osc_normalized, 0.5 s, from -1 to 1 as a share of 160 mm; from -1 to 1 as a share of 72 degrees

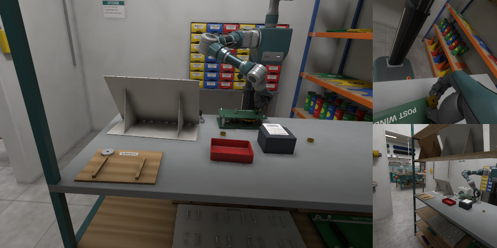R 427 -149 79, 1 0 -100, -67 74 -1, 20, tips 15 29 124, 23 64 125, 6 64 124, -10 41 57, -21 41 52. Base. Camera 1528 -601 455, -92 5 -39, 5 100 2

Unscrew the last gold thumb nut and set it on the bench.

[-0.008, 0.005, 0.003, -0.003, 0.003, 0.788, 0.90, 0.001, 0.020, -0.006, -0.002, -0.015, -0.005, 0.000, -0.006, 0.000, 0.002, 0.012, -0.003, 0.000, 0.000, 0.000, 0.000, 0.000, 0.000]
